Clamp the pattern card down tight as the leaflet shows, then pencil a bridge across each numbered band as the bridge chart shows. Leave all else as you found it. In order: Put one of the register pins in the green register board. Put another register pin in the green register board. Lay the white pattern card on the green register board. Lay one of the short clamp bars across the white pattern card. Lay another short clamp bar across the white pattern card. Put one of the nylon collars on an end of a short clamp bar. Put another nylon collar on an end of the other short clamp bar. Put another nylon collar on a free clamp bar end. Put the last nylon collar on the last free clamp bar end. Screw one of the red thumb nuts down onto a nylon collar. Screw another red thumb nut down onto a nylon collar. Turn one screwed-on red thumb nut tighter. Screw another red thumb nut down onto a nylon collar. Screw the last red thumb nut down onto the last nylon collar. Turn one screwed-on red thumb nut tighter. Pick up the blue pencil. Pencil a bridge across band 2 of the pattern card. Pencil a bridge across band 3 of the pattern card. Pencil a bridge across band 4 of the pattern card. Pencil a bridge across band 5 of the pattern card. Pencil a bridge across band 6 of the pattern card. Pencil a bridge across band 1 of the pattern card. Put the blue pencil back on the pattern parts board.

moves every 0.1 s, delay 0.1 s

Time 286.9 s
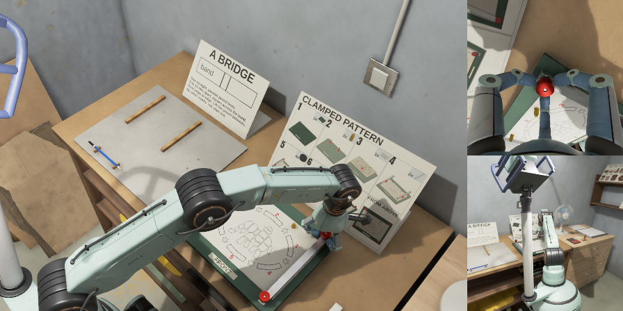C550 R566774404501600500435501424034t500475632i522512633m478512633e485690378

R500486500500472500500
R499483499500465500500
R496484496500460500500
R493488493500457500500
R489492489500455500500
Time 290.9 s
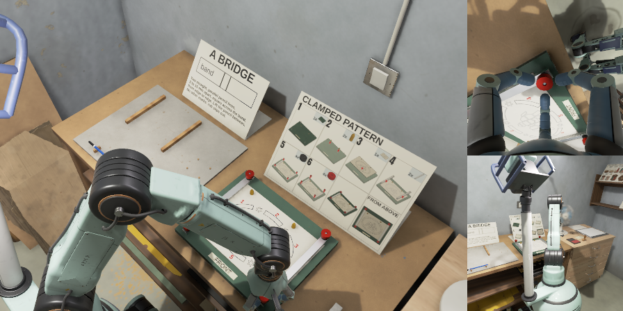C550 R521772359500600499403500525036t500474632i522513633m477513633e454655361

R500506499
R500502500
hold
Rt500506500i496497500m505498500
hold
Ri496497500m505497500
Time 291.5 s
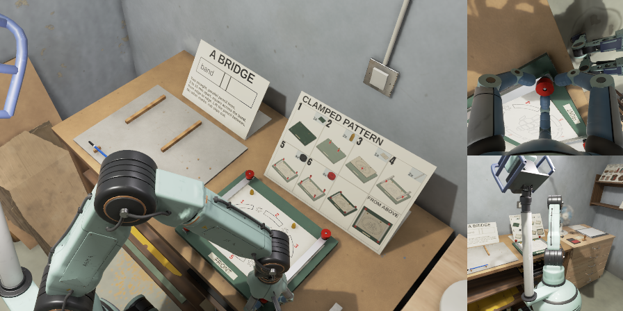C550 R521774359500600499403500524029t500478632i520511633m481512633e455656361

Rt500498500i495498500m504497500
Ri495498500m504497500
Ri498499500m501500500
Rt500503499i497498498m503498498
Rt500506498i494497495m507496495
Rt500507496i491495493m510495493
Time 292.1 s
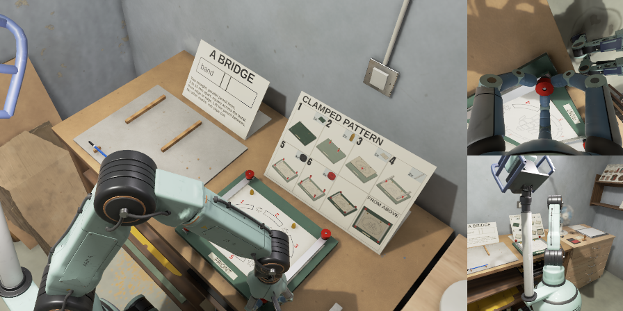C550 R521774359500600499403500524023t500479632i516509633m484509633e455656361

Rt500505497m509495494
Ri492496495
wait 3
R500500500500523500500t500506497i490495493m511495493
R500500500499546500500t500511493i483491487m517491487
R500499500499554500500t500514491i480490484m520489484
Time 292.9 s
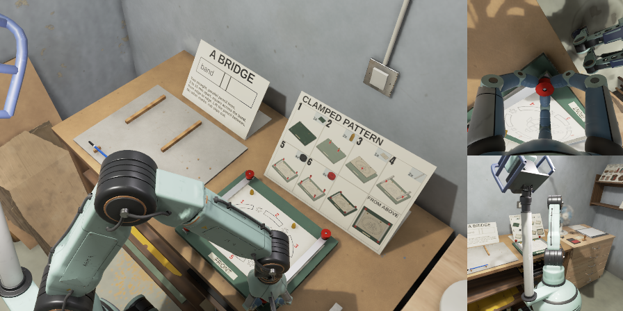C550 R521774359500600499416500555021t500480631i516508632m485509632e455656361

R500499500500555500500
R500499499500555500500
R500499499500554500500t500513492
R500499499500555500500
R499499500500555500500
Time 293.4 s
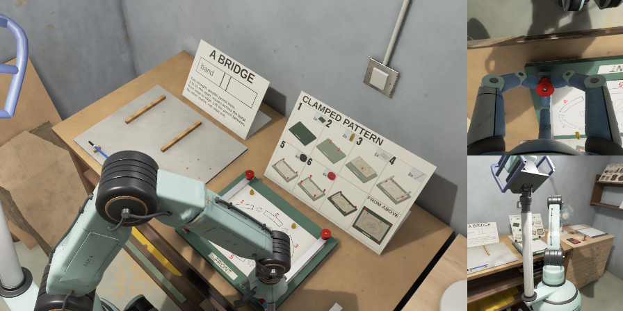C550 R522774359500600500504500600020t500481631i516509631m485508631e455656361

R499499500500554500500
R499499500500555500500
R499499500500555500500
R499499500500555500500
R499498500500555500500
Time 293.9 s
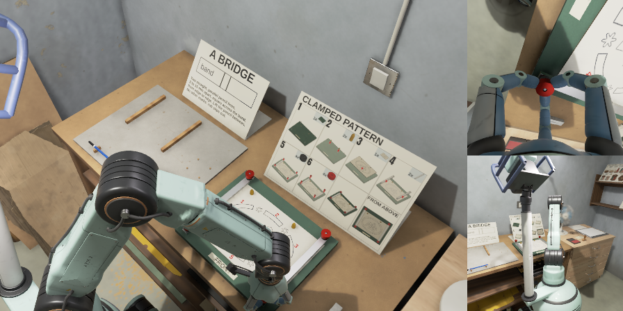C550 R522774359500600501588499548020t500481631i516509631m485508631e455656361

R499498500500554500500
R499499500500555500500
R499499500500555500500
R499499501500555500500
R499499501500555500500
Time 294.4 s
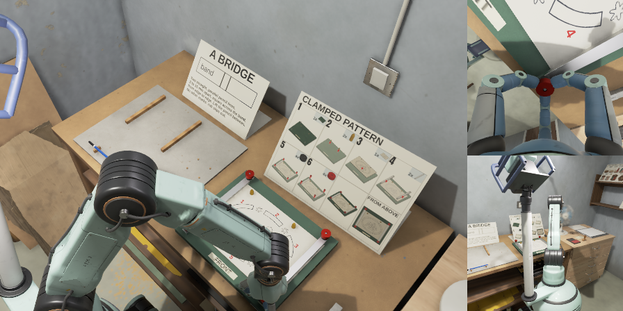C550 R521774359501600501587500450020t500481631i516509631m485508631e455656361

R499499501499549500500
R499499501499544500500
R499499501500542500500
R499499501500542500500
R500499501500541500500
